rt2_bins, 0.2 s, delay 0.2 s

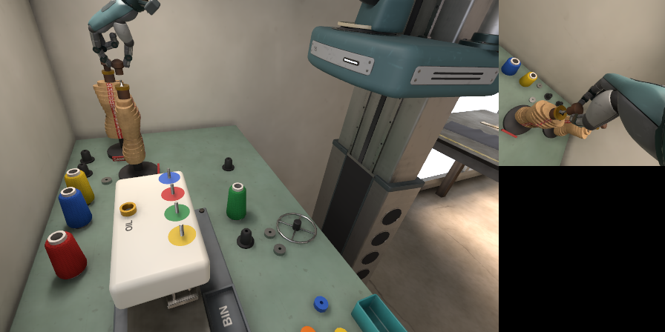R 583 -198 335, -2 -24 -97, 100 -6 0, 12, tips 15 29 124, 15 66 125, 6 45 63. Base. Camera 465 510 478, -27 -79 -54, -96 28 7

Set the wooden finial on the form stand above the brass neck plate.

0 128 128 125 128 128 128 255 128 128 128 128 128 128 128 128 128 128 128 128
